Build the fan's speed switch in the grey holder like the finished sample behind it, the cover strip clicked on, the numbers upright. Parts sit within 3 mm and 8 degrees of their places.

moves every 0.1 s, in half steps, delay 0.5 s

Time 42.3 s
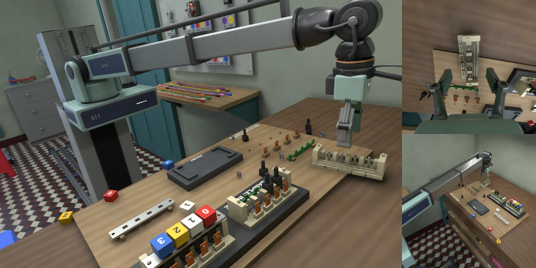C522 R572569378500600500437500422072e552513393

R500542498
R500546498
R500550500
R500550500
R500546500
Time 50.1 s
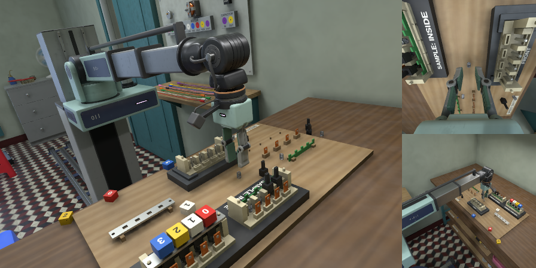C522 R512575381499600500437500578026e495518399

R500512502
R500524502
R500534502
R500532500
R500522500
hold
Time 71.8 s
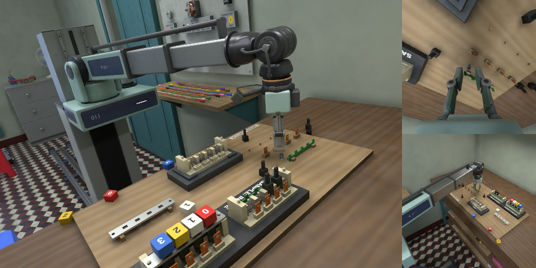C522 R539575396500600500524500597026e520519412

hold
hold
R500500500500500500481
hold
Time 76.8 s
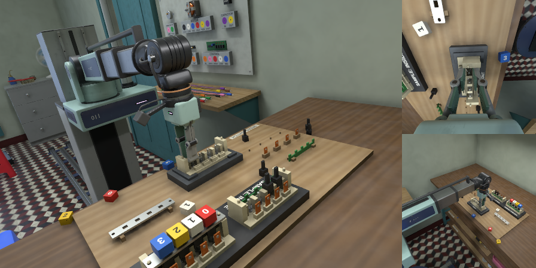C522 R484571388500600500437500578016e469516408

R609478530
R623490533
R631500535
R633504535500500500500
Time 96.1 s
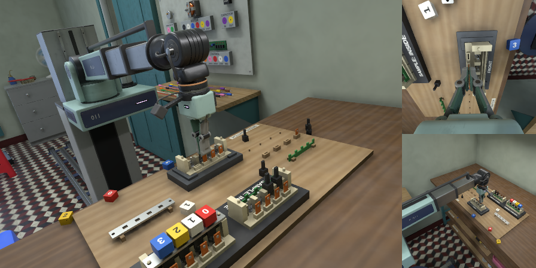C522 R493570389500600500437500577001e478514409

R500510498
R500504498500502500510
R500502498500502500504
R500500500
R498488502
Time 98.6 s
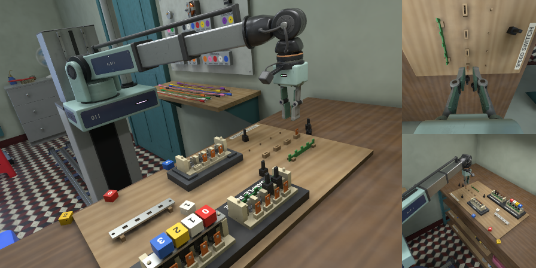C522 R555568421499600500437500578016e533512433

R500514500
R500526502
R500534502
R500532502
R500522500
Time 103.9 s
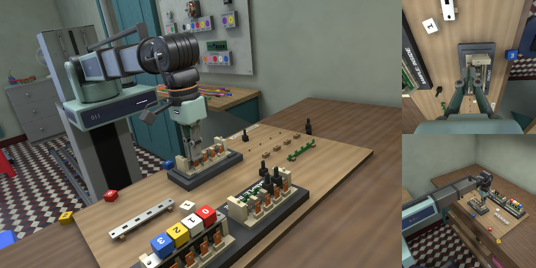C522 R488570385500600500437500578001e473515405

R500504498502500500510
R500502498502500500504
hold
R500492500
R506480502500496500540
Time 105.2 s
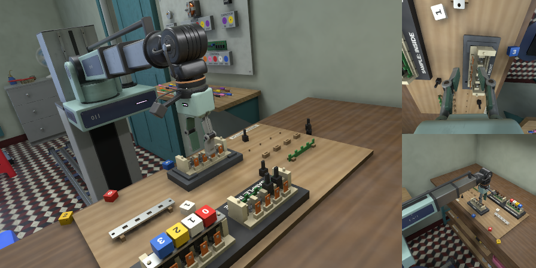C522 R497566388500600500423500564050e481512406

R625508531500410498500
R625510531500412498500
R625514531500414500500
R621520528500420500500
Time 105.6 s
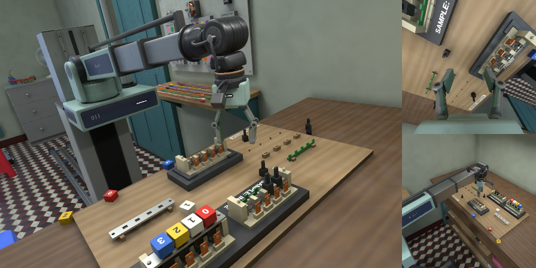C522 R516567392499600500403499526065e496512409

R596534522500434500500
R566544515500450500500
R534538509500470500500
hold
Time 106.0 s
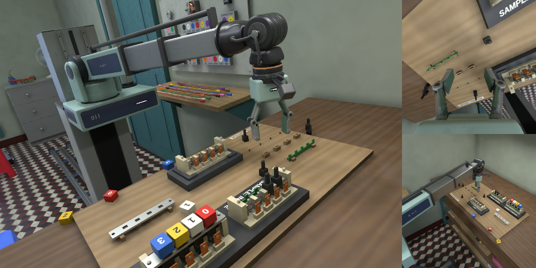C522 R537568397500600500403500474065e516513412

hold
hold
hold
R500512500
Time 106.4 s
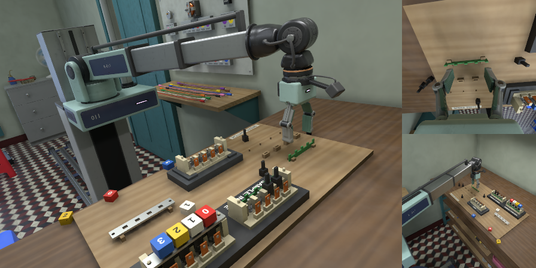C522 R553574400499600500420499440065e532517415

R500524500500500498500
R502534500
R500532500
R500522500
hold
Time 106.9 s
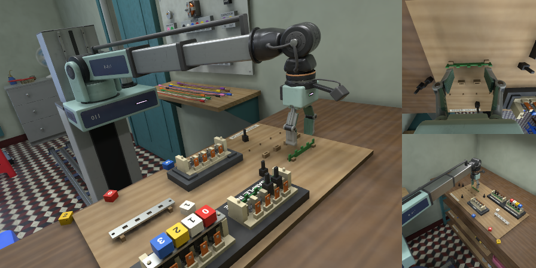C522 R554576401499600500422499437065e534519415

hold
R500500500500500500489
hold
hold
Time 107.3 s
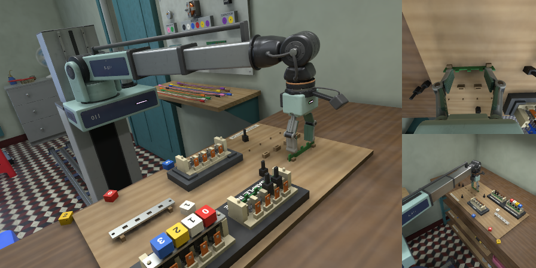C522 R554581401500600500422500437065e533524415

hold
hold
R500500500500500500494
hold
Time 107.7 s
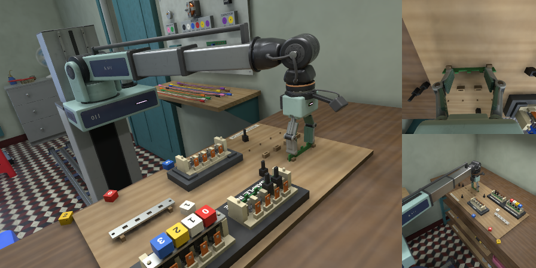C522 R554581401500600500422500437063e533525415

hold
R500488500
R496474500
R472454499
R442442499
R408444498
R388454498
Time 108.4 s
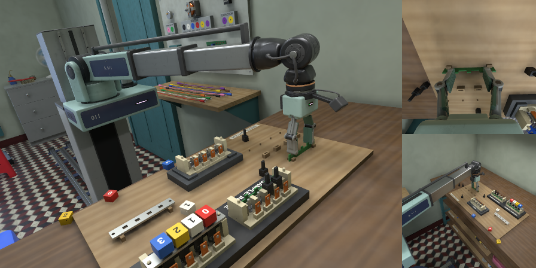C522 R554581401500600500422500437059e533524415

R378464497
R374470497
R374474497
R374474497
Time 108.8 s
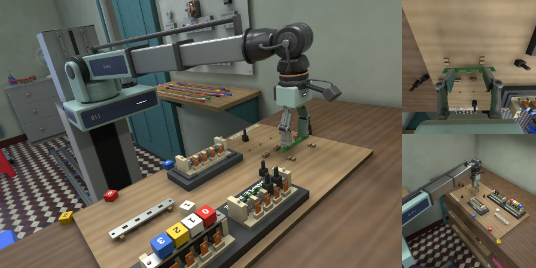C522 R546573400500600500422500437059e526517416

R374472497
R374474497
R374476497
R378484497
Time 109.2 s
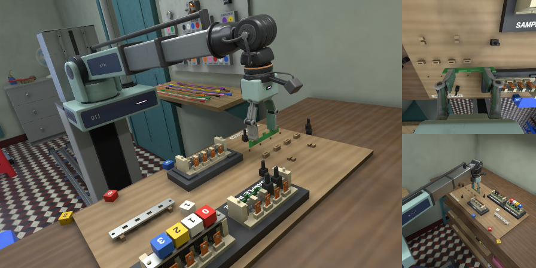C522 R525567400501600500422500437059e506512416

R400504498
R426524498
R460526499
R482516500
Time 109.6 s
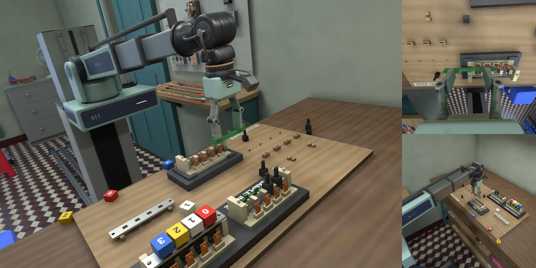C522 R504563400501600500422500437059e486509418

hold
hold
hold
R500502500
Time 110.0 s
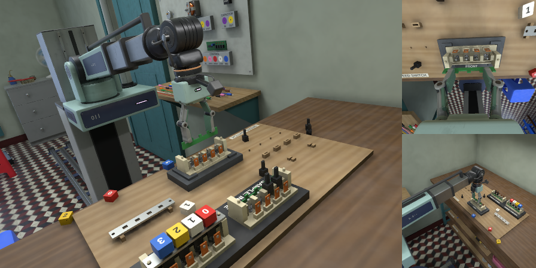C522 R490564399500600500422500437059e475509418

R500506500
R500510500
R500514500
R500514500
R500514500
R500514500
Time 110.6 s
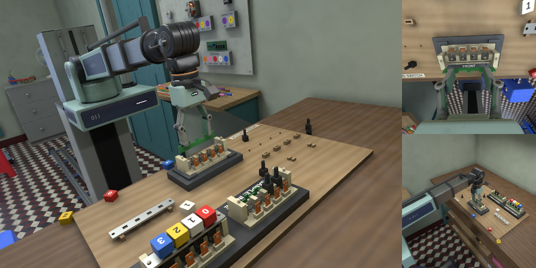C522 R489565399500600500422500437059e473511418

R500514500
R500516500
R500514500
R500514500
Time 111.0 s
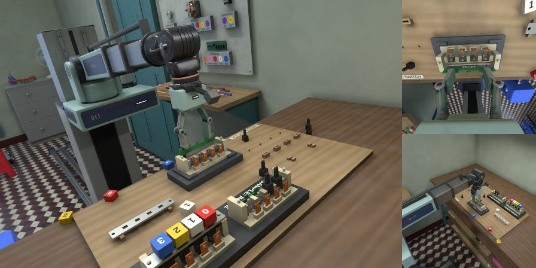C522 R489568399500600500422500437059e473513418

R500514500
R500514500
R500514500
R500514500
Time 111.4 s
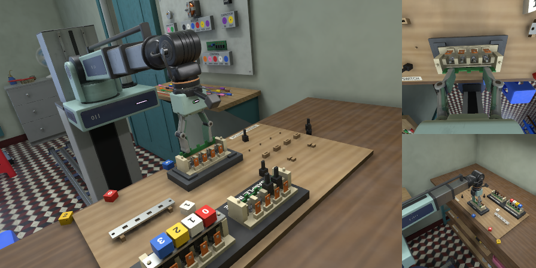C522 R489570399500600500422500437059e473515418

R500514500
R500512500
hold
hold
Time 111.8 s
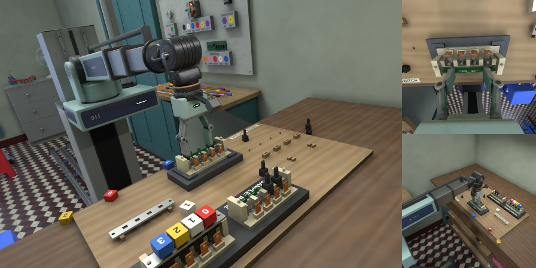C522 R489573399500600500422500437059e473517418

R500502500500498500510
R500502500500498500506
hold
hold
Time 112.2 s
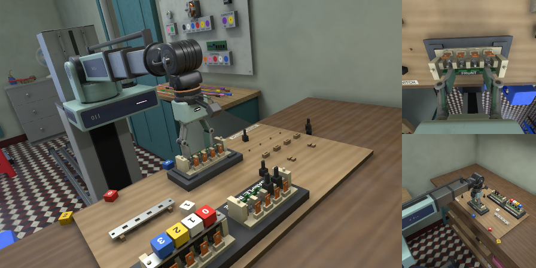C522 R489574399500600500422500437059e473519418

R500496500
R500472500
R504448498
R526438487500502500500
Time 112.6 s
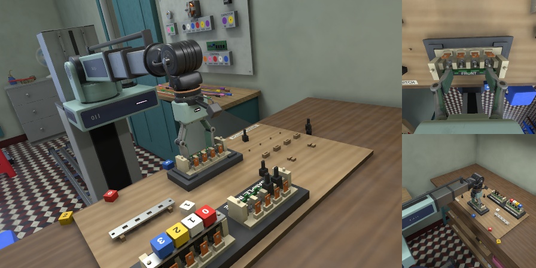C522 R489575399500600500423500437065e473519419

R555446473500504500461
R583466458
R599484448502504500500
R605496444502504500500
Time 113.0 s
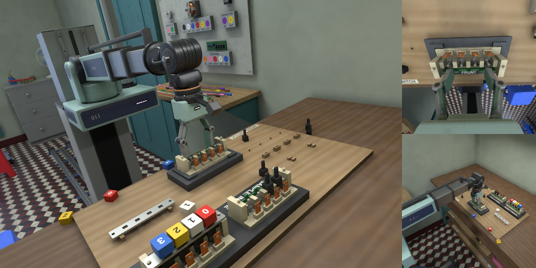C522 R489572399500600500423500437065e473518419

R607502444500504500500
R605508446500504500500
R601514448500504500500
R581526456500504500500
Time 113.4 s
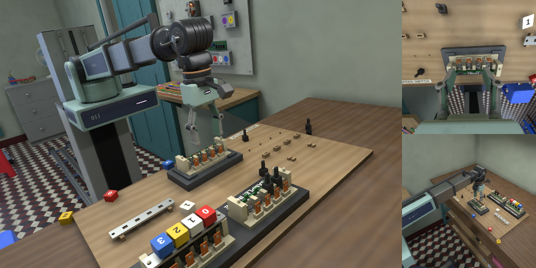C522 R498564395500600500422500438048e480510415

R559534469
R530530485
R512516494
hold
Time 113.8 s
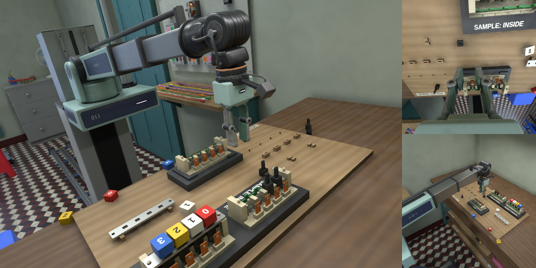C522 R518565384500600500420500440026e501510402

hold
R500512500500498500500
R500526500500496500500
R500540500
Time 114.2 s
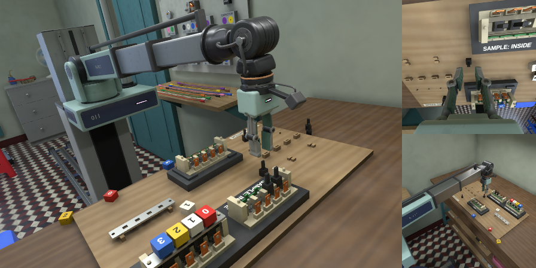C522 R526570380499600500419500441026e508514398

R500546500500496500500
R500534500
hold
R500506500
R500502500500500500474
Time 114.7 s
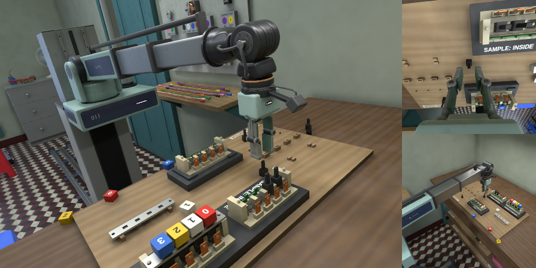C522 R526571380500600500420500440026e508516398

hold
hold
hold
hold
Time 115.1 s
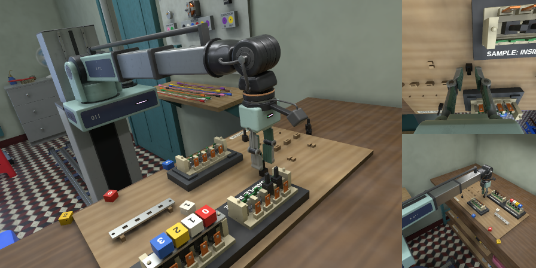C522 R526577380500600500421500439026e508521398

hold
R484472514
R465444529
R439426549
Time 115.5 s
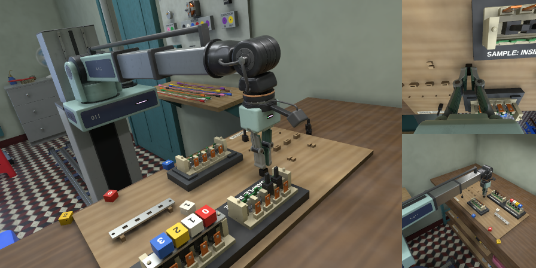C522 R526578380500600500421500439007e508521398

R423426562500498500500
R413432572
R408440574500496500500
R415464570
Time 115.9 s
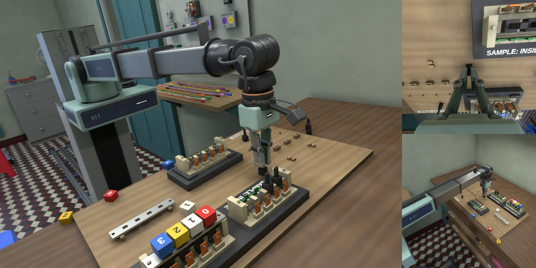C522 R524574382500600500421500439007e506518399

R425490562
R449512541
R474522521
R492520506
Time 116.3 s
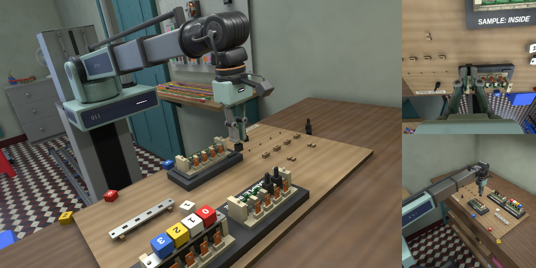C522 R512563391500600500421500438007e497510408

R500512500
hold
hold
hold
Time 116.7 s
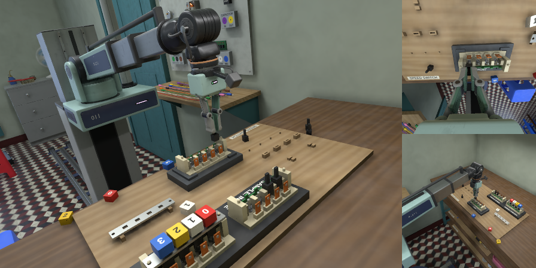C522 R500561401500600500422500437007e484507419

R500504500
R500508500
R502512500
R502512500
R500512500
R500512500
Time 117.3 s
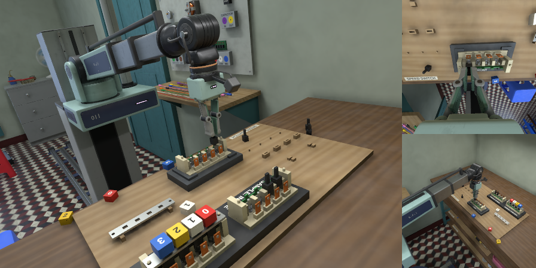C522 R500563401500600500422500437007e483509419

R500512500
R500512500
hold
hold
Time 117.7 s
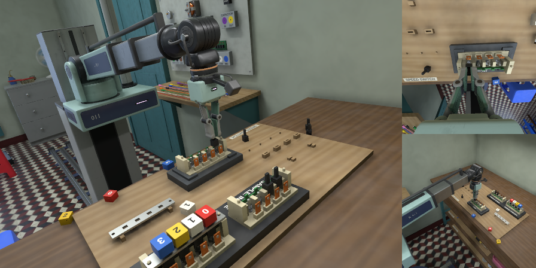C522 R500565401500600500422500437007e483510419

R500502500
hold
hold
R500502500500500500510
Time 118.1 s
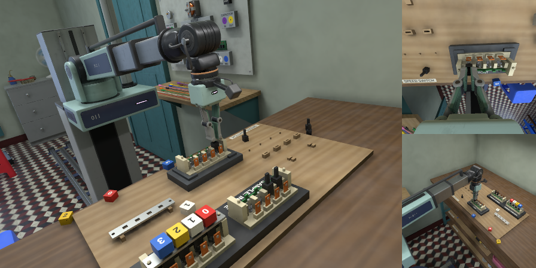C522 R500567401500600500422500437007e483512419

R500502500500500500506
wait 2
R500488500
R500468500
R522458508500496500513
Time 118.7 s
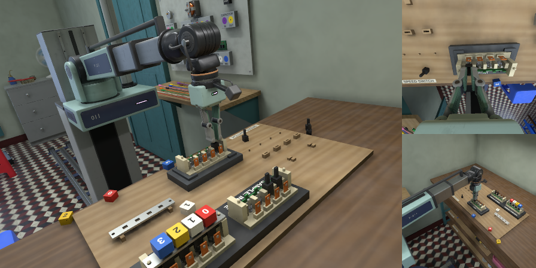C522 R500567401500600500422500437017e483513419

R559464525500490500500
R597480540500484500500
R621496550500480500500
R631506555500478500500
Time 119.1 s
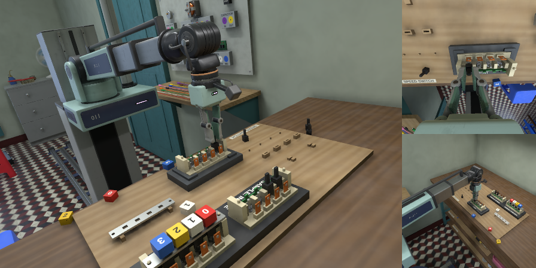C522 R500566401500600500422500437013e483512419

R633510555500476500500
R633512557500476500500
R633512555500476498500
R633512557500476498500
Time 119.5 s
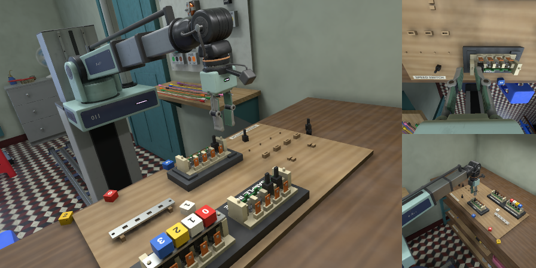C522 R510561406500600500426500433026e490507422

R633512555500474498500
R633514555500476500500
R631520555500476500500
R615530548502480500500
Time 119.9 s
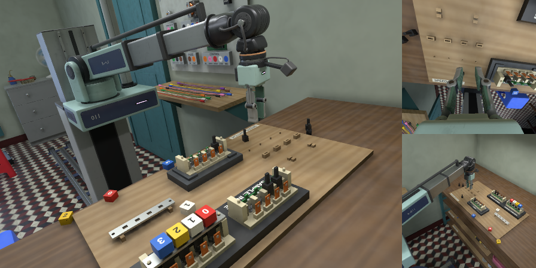C522 R535563416499600500437499422026e515509431

R587546538502484498500
R554546523500488498500
R526532511
hold
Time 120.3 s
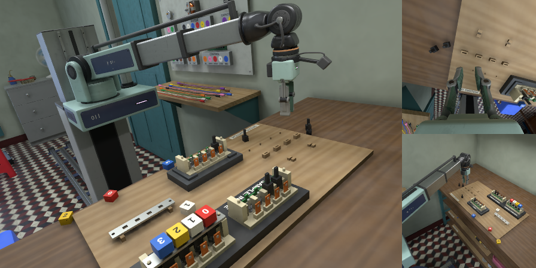C522 R558565425500600499449499414026e537510438

R502502500
hold
hold
R500512500502498500500
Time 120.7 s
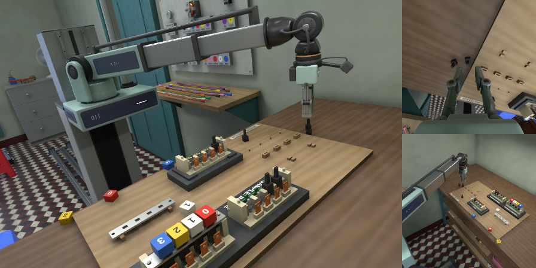C522 R570572430500600500456500410026e547515441

R500526500502496500500
R500540500
R500546500
R500536500
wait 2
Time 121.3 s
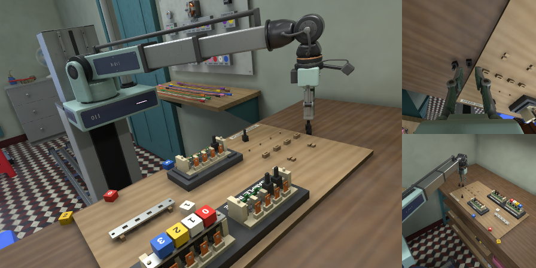C522 R570573430500600500457500410026e548518441

R500500500498500500474
hold
hold
hold
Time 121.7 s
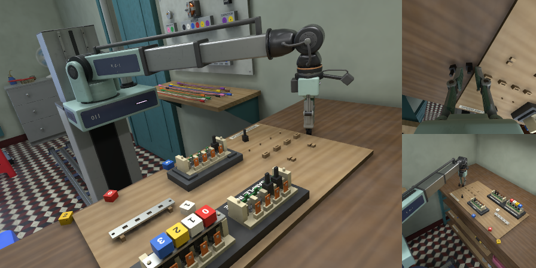C522 R570580430500600501458501409026e548523441

hold
hold
hold
hold
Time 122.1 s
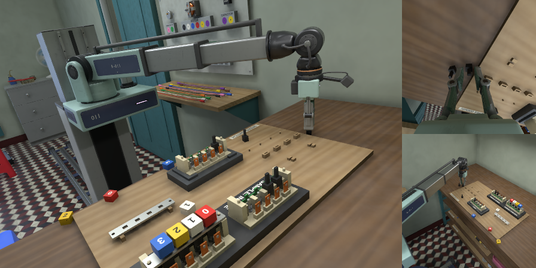C522 R570580430500600500458500409008e548524442

R500488500
R496474498
R474450487502504500500
R446436477502510500500
R415438462500516500500
R395448454500518500500
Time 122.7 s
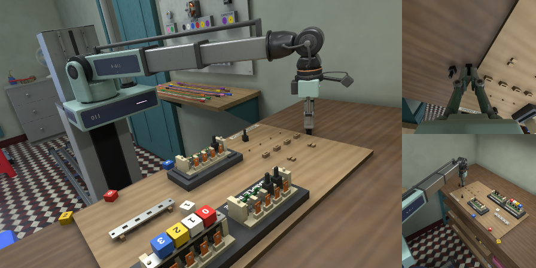C522 R570580430500600500458500409007e548524442

R383460450500520502500
R379466448500520502500
R379468448500522502500
R379468448500522500500
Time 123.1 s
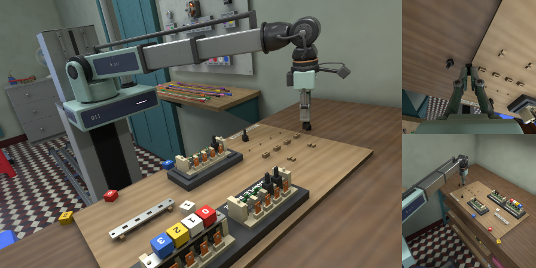C522 R563571427500600500454500411007e541515439

R381468448500522500500
R381468448500522500500
R381468448500522502500
R379468446500522502500
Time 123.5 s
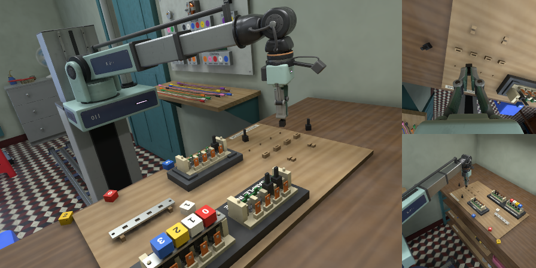C522 R543564418500600500444500417007e522510432

R379468446500520502500
R381472448498520500500
R391492454498518500500
R407516460500516500500
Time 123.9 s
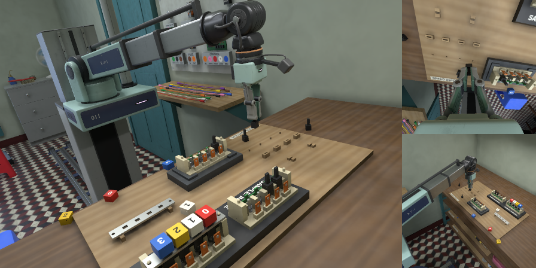C522 R523559410500600501434501425007e503505425

R439542473
R470556485
R492546496
hold
